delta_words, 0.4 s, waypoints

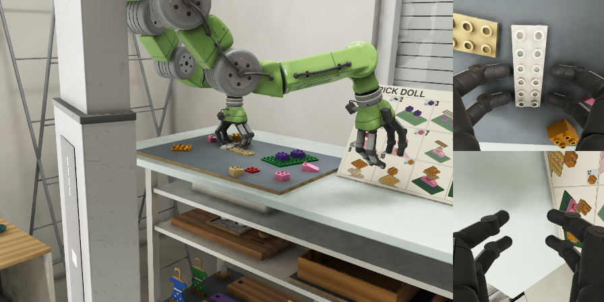R 396 293 1116, 38 92 14, 81 -40 43, 44, tips 18 -30 147, 18 30 146, -18 30 146, -18 -30 146. L 32 407 1640, 0 100 0, -78 0 62, 41, tips 18 29 130, 18 -28 130, -18 -28 130, -18 28 130. Base. Camera 416, 0 25 97, 100 -2 0

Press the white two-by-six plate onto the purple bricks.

R right 0 open 1t500500500i500500500m500500500r500500500 L down 1 close 9t500495500i500505500m500504500r500495500 B500500500
